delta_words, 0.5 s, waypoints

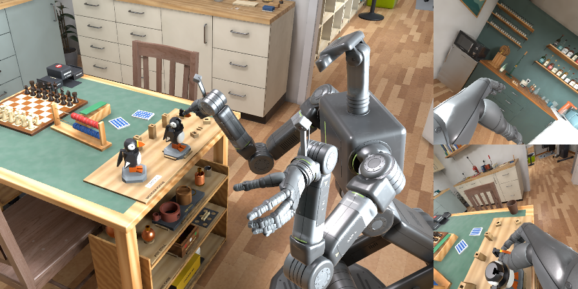R -106 815 1533, -75 60 29, 46 16 88, 0, tips 15 37 124, 16 53 126, 7 45 63, -10 41 56, -22 42 51. L 65 568 689, -95 22 -22, -19 13 97, 96, tips 15 12 123, 21 -106 124, 4 -106 125, -13 -107 122, -28 -104 102. Base. Camera 1295, 1 53 85, 100 -1 0

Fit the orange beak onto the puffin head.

R left 11 up 12 near 34 tipnear 2 tipleft 1 open 1t503511497i502488496m500500499r499502500l500500500 L right 0 tipaway 0 B500500500
